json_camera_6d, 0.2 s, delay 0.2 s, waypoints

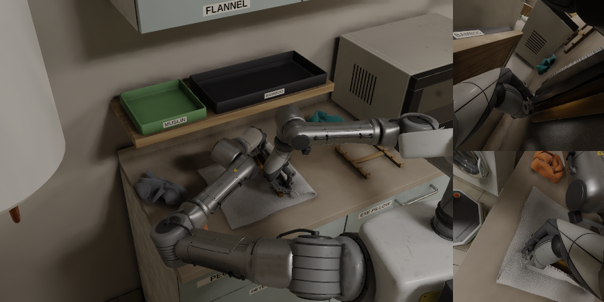R 191 110 1425, 49 61 63, -83 54 13, 0, tips 19 50 131, 24 58 135, 6 61 135, -12 56 131. L 106 -4 1572, 15 32 93, -58 79 -18, 0, tips 18 -48 132, 25 -63 136, 7 -61 136, -11 -54 131. Base. Camera 996, -1 -80 -61
{"right": {"position": [0.191, 0.110, 1.425], "rotation": [0.261, 0.585, -0.768, -0.833, 0.539, 0.128], "gripper": 0.000, "thumb": [0.019, 0.050, 0.131], "index": [0.024, 0.058, 0.135], "middle": [0.006, 0.061, 0.135], "ring": [-0.012, 0.056, 0.131]}, "left": {"position": [0.106, -0.004, 1.572], "rotation": [0.800, 0.518, -0.304, -0.582, 0.792, -0.184], "gripper": 0.000, "thumb": [0.018, -0.048, 0.132], "index": [0.025, -0.063, 0.136], "middle": [0.007, -0.061, 0.136], "ring": [-0.011, -0.054, 0.131]}, "base": [0.000, 0.000, 0.000]}

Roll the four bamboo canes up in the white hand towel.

{"right": {"position": [0.187, 0.111, 1.424], "rotation": [0.253, 0.587, -0.769, -0.839, 0.529, 0.127], "gripper": 0.000, "thumb": [0.022, 0.079, 0.114], "index": [0.021, 0.038, 0.125], "middle": [0.006, 0.049, 0.129], "ring": [-0.012, 0.056, 0.132]}, "left": {"position": [0.102, 0.001, 1.573], "rotation": [0.801, 0.516, -0.304, -0.581, 0.792, -0.188], "gripper": 0.000, "thumb": [0.022, -0.079, 0.115], "index": [0.021, -0.037, 0.124], "middle": [0.006, -0.049, 0.130], "ring": [-0.011, -0.055, 0.131]}, "base": [0.000, 0.000, 0.000]}
